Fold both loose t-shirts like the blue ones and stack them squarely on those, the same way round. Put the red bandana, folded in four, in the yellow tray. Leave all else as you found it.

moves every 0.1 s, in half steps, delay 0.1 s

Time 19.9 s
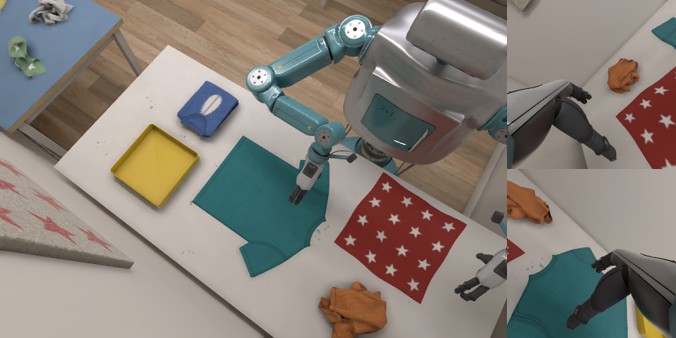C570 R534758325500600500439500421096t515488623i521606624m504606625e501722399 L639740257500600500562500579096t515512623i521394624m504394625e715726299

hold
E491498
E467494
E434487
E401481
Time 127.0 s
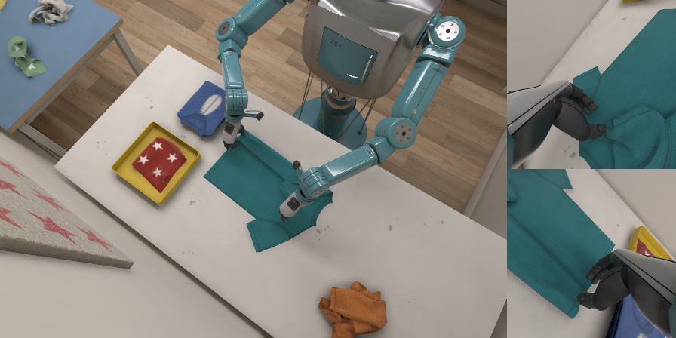C570 R476786383519595523441530425032t515523625i521571625m504570625e473737463 L524784315514598516574479564032t515477625i521429626m504430625e600726356

R495480496488502511500t500499500i500501500m500501500 L493482505492522510500m500499500
R495482496488502511500 L491484509492522510500
R493482497490504510500t500499500m500501500 L491486509492522510500i500499500m500499500e518500490
R492484499490504510500 L488490511492522510500e517498493
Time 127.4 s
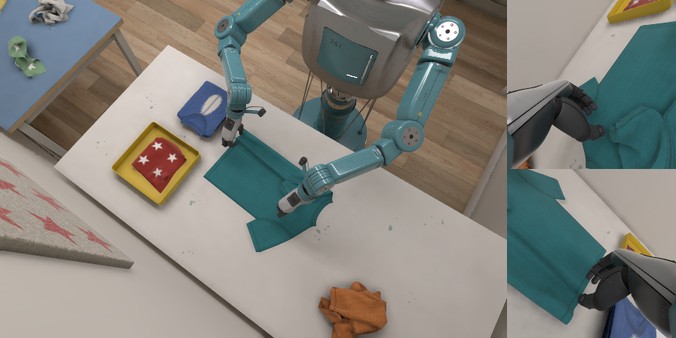C570 R474782382512598515438519424034t515523624i521571625m504571625e472737466 L522781317508599508585489551034t515478625i521429626m504429625e605727354

R493486500490502510500t500499500i500501500 L488492511492522510500t500501500e514502495
R494490502489502508500 L488494514494522509500
R495490503489502508500 L488496511494520509500
R497494502492502506500 L490498510495516506500
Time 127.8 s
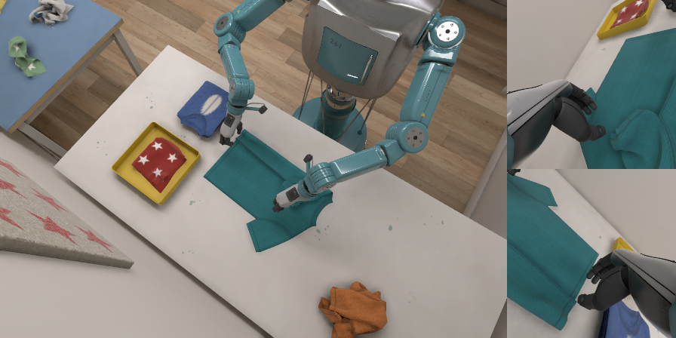C570 R473780382506600506435508424035t515522624i521572625m504572625e471737470 L519779319502600502593497538035t515478625i521428626m504428625e607728353

R498498501496502505500 L493498507496512505500
R498498501 L495498503
R498500501498500501500
R500500500
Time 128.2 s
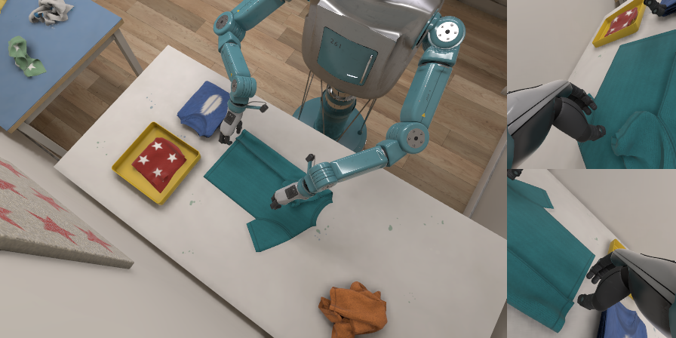C570 R472779382503600504435505425035t515522624i521572625m504572625e471738471 L518779320500600500595500532035t515478625i521428626m504428625e607728353

hold
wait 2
B504500500
B515499500
B531499500
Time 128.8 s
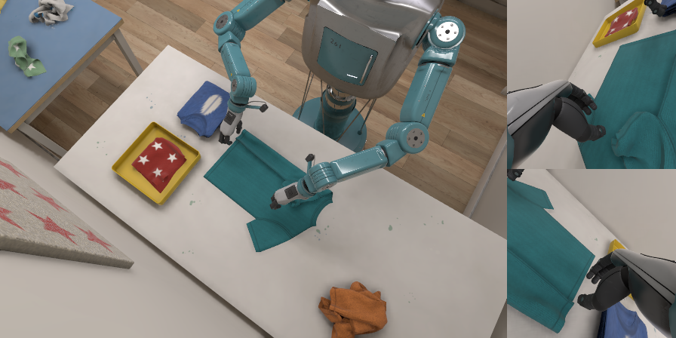C570 R472779382503600504435505424035t515522624i521572625m504572625e469738469 L517779319500600500595500533035t515478625i521428626m504428625e606728351

B544498501
B552498501
B555498501
B551498500
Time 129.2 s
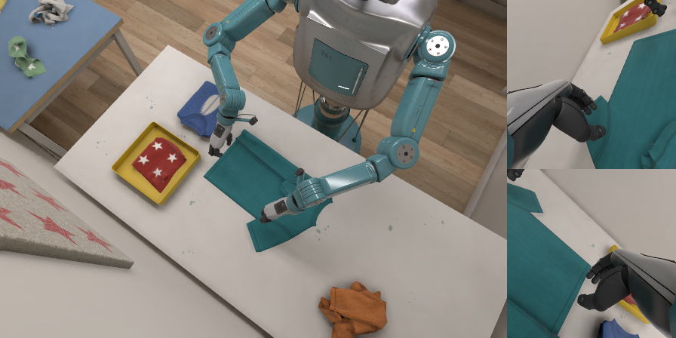C570 R460779365503600504435505424035t515522624i521572625m504572625e456738451 L506779303500600500594500533035t515478625i521428626m504428625e593728334

B542498500
B529499501
B513500501
hold
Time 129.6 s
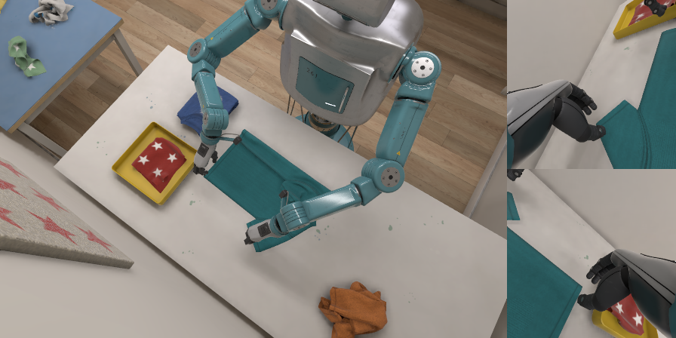C570 R450780351504600504435505424035t515522624i521572625m504572625e448738440 L496779289500600500594500533035t515478625i521428626m504428625e585728323

hold
hold
L499504498
hold
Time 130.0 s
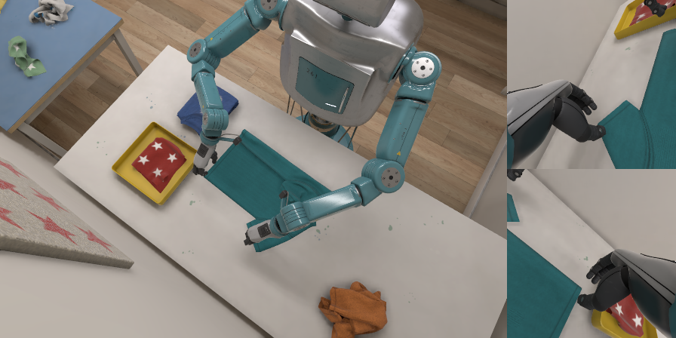C570 R450779352503600504435505424035t515522624i521572625m504572625e448738440 L496779290500600500594500533035t515478625i521428626m504428625e586728324

hold
R500510500 L498508501
R498520497 L496520498501500497500
R498530494 L494530499502500496500
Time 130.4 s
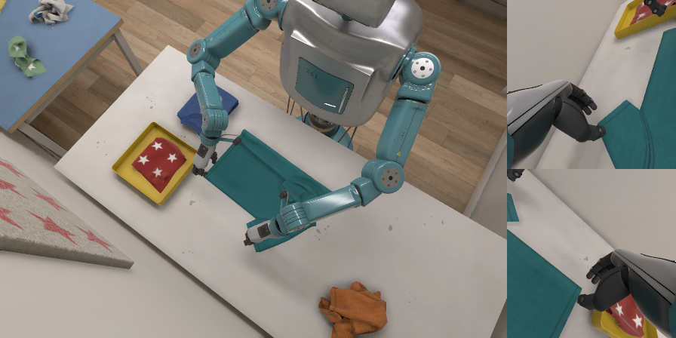C570 R450781352503600504435505424035t515522624i521572625m504572625e449738440 L496780290500600500594500533035t515478625i521428626m504428625e584729324

R497534495502498499500 L493534497502498496500
R498538497 L492538498502498496500
R497536495 L493536497499500496500
R498534494 L494532499499500496500
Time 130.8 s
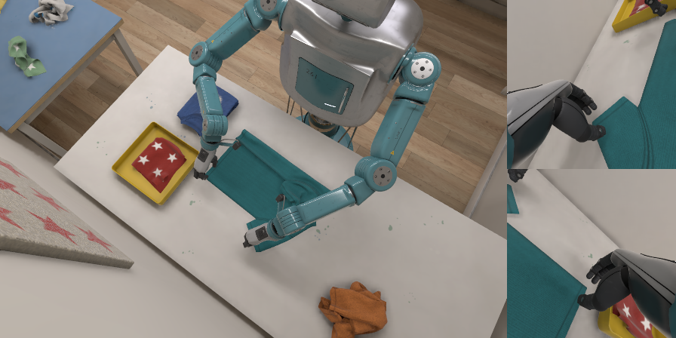C570 R450788351504600505436506424035t515522624i521572625m504572625e451741440 L495788289503600502594496534035t515478625i521428626m504428625e579730327

R499530496502500499500 L494530499
R499524498 L494524499501498497500
R499518498 L497518499
R499512498 L497512499502500499500
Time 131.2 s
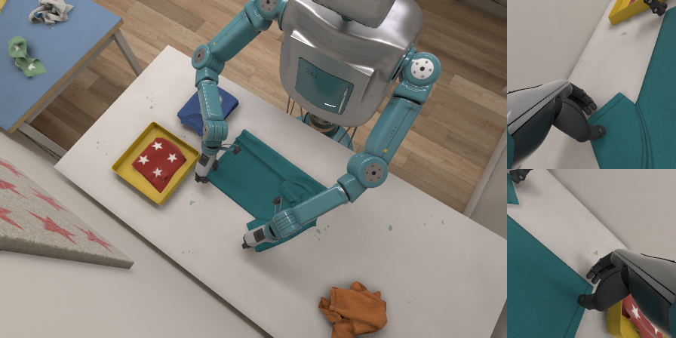C570 R449794350504600506436507424035t515522624i521572625m504572625e452743439 L494794289506600502594494534035t515478625i521428626m504428625e575730330

R499510498 L499510498
hold
hold
hold
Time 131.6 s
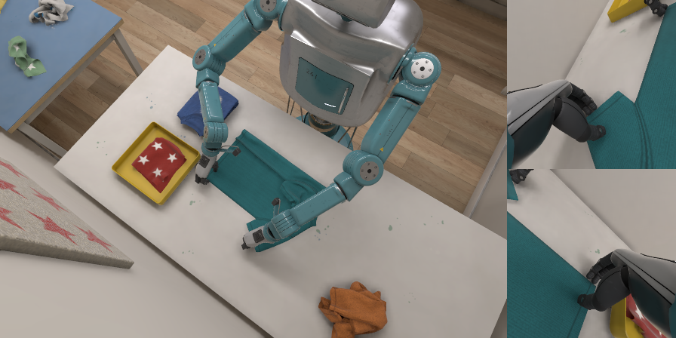C570 R449795350504600506436507424035t515522624i521572625m504572625e453743439 L493795289506600503594493534035t515478625i521428626m504428625e573730331

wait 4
R500504500 L500504500
R500508500t501502500i500498500m500498500 L501508502t500499500i500501500
R501506502t501504500 L503506501t501494499i500504499m500502499
R502504503t501513498i500493499m500496499 L506504501t501487497i500508498m500504498
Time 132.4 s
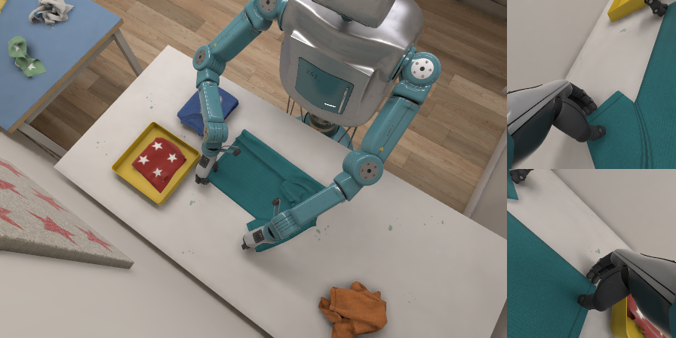C570 R449796350504600505436507424033t515523624i521572625m504571625e453743439 L493796289506600503594494534034t515478625i521429626m504428625e573730331

R503502505t502525492i500484496m500491497 L507504503t502477494i499515496m500508498
R503502505t503533487i499478493m500488496 L507502503t503470489i499520494m500511497
R503500505t503526489i499482494m500489497 L504500502t503475490i499517495m501510498
R502500503t502515493m500493498 L504500502i500512496m501508498
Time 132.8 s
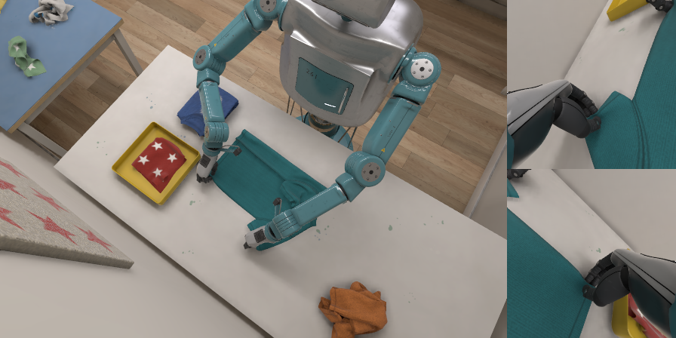C570 R450796351504600505436507424000t516545619i520558622m504560622e453744440 L495796289506600503594493534001t517456619i521443622m504438622e575731330

R502500503t502516493i500486495m500495499 L504500502t502484493i500514495m500506499
R502500503t502516492m500495499 L506500501t502483492i499515494m500506499
R503500505t503518492i500483494m500495499 L506500501t502482491i499516494m500506499
R505500504t502518491m501495499 L504500502t502481490i499518493m500506498
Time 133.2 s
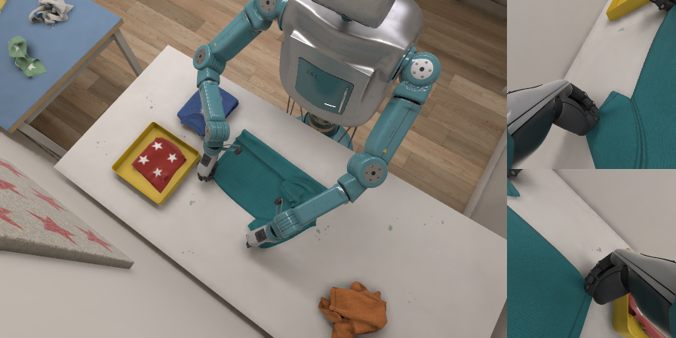C570 R451796351504600505436507424000t516546619i521559623m504556622e453744440 L496796290506600503594493534000t517455620i521442623m504444622e577732330

R504500502t502519491i499482493m501494499 L504500502t502480490m500506498
R502500503t502520490i499481492 L506500501i497518492
R503502505m500494497 L506502501t502479490m500506498
R503502505t503521489i499480492m500493497 L506502501i497519492
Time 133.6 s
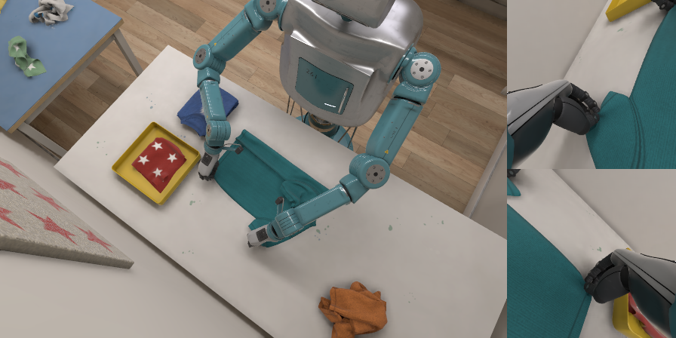C570 R451796352504600505436507424000t517547620i521558624m505555623e453744441 L497796290506600503594493534000t515454620i521443624m504446622e579733329

Ri498480492 Lm501506498
Lt504479489i501521491m501507497
Rt503522488i498480491m500492497 Lt504478489i499522490m501508497
hold
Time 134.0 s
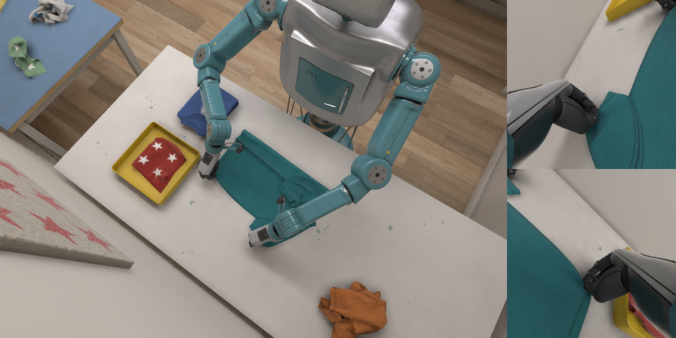C570 R452796353504600505436507424000t517547620i525555624m504554623e453744441 L497796290506600503594493534000t516453620i522443625m504446623e579733329

Rt503522488 Lt502478488
Rm501492496 Lt502478488m501507497
Ri497481491
Rt504522488
Lt502477488
hold
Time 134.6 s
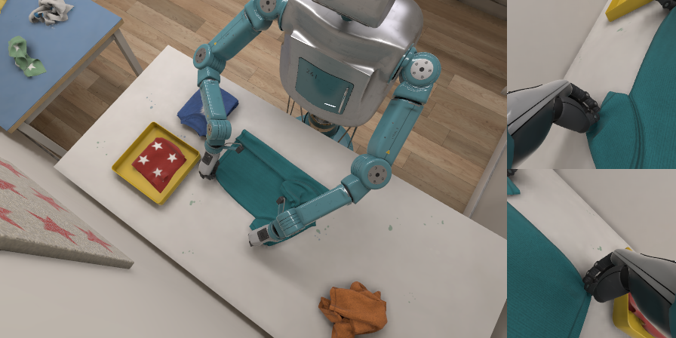C570 R452796353504600505436507424000t516547620i524555624m504554624e453744441 L497796290506600503594493534000t518453621i525444625m505447624e579733329

R500500500t503523488 L500500500
R500498500 L501494502i494521490m500508496
R500496500498500501500 L502488503498498501500i494522490
R501494502497500502500m501491495 L506484505497498502500
R501494502497500502500 L507480507498498504500t503477487i496523489
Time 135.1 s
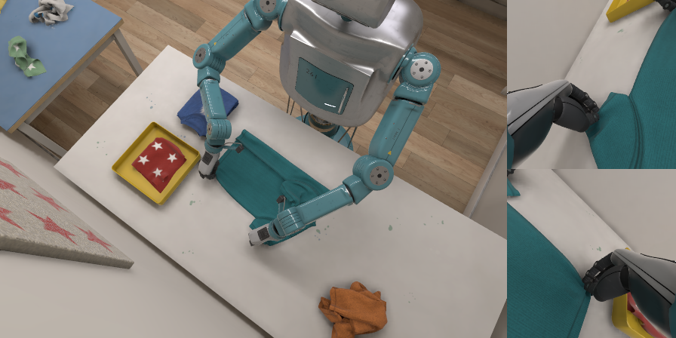C570 R452795353504600504436506424000t516548621i524555624m504554624e452744442 L498794291505600502593494535000t516452621i523443626m505447624e582733328

R501492502495500503500t503523487 L510476508498496504500m500508496
R501488502495500503500 L512472511498496504500i497524489
R501488504495500503500 L516470516497496507500
R502488506495500506500 L517468517497496507500e543498485
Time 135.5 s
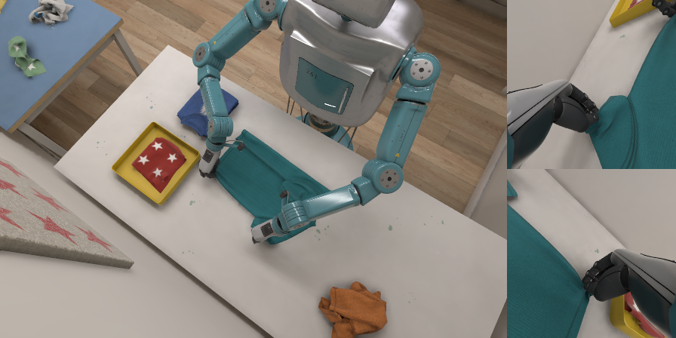C570 R452793353501600501436502424000t516550620i524553624m505555624e452744444 L500788293502600500593499538000t516453621i522443626m504448624e590734325

R505488507495500506500m500489495 L518468519497494507500t504476487m501508496e541496486
R505488507493498505500t504520489i497487494 L519468521495494506500
R505490507493498505500 L520470522495494506500i497525488
R506490508493498507500i498485493 L524470525495492506500m501509496
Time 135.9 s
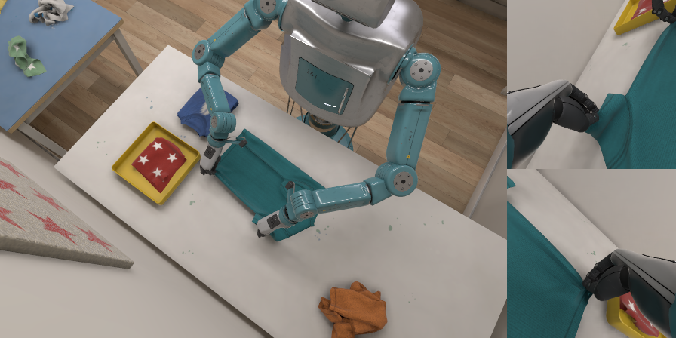C570 R453791354497600496436495423000t511550620i518552624m504557626e451744447 L504781297497600496591505542000t516452621i522443626m504448624e599734323

R507490510493498507500t508521489i502483492 L525470526493492507500
R506490513492498506500i502485492m501485492e494496519 L528470529493492507500
R507492514492498506500e495496521 L527474532493492507500t503475486
R509494513490498507500m500484492e498500521 L527478532493490507500
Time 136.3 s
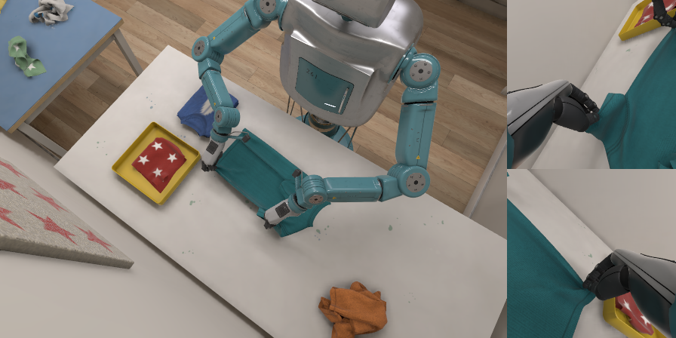C570 R454788356492599490438487423000t511552619i520547622m505559627e450744451 L510775303492599490588512547000t516453621i523443626m504448624e608735323

R509494513493498507500 L528480534493490507500
R509496513493498507500 L528486534493492507500
R508498512491498508500 L527494532493492507500
R508500512490498507500 L524504532491492508500
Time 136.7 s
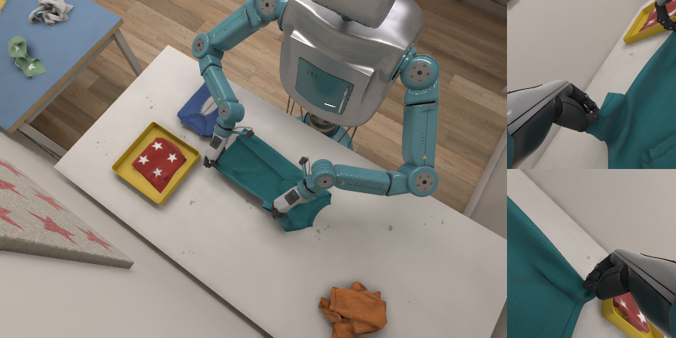C570 R456787359487598484440479423000t511553619i520546621m503558627e451744455 L515772310487598484583520552000t516452621i523443626m504448624e615738325

R508502512491498508500 L524510532491492508500
R509504513491498508500 L524516532491494508500
R508504512491498508500 L523520530491494508500
R507504510491498508500 L523522530491492508500
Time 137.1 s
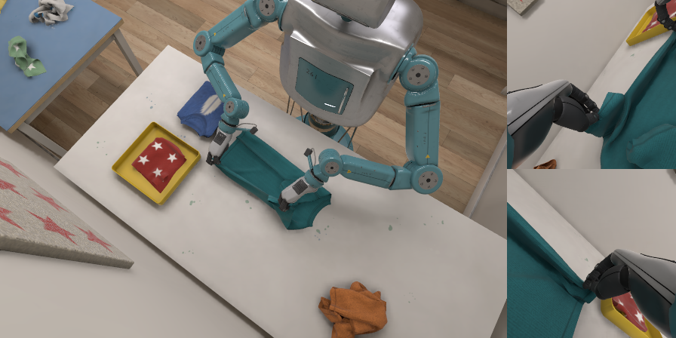C570 R457788361481596477443471424000t511554619i520546621m502558627e452746459 L520775317481595476579529554000t516452621i523443626m504448624e621744329

R507504510488496508500 L521524530491492508500e524522525
R507506510488496508500 L519524528492492510500e523520523
R507504510491498508500 L519520528492494510500
R508508509495498506500i499490495 L519522524493494507500
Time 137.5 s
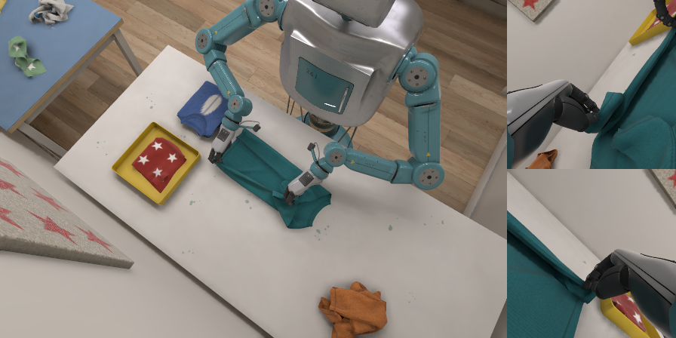C570 R458788363476592470446462425000t511554618i520545621m502559627e453747464 L524779323476592470573538556000t516452621i523443626m504448624e626748334

R506506505495498506500 L516520520495494506500
R505506507495498506500 L514520520495496506500
R505504504495496503500t506517490 L511518516496496505500
R505506504497498502500 L511516512496496505500
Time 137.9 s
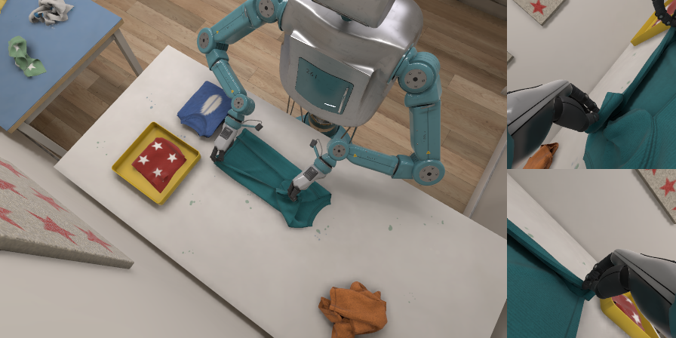C570 R460789364473590466450456425000t513556618i521544621m503556626e454748466 L527783327473590466570543557000t516452621i523443626m504448624e629752339

R502506503495500503500 L508512512
L507510510498498504500
R501502502498498504500 L505508507
R501502502 L502506503498498501500
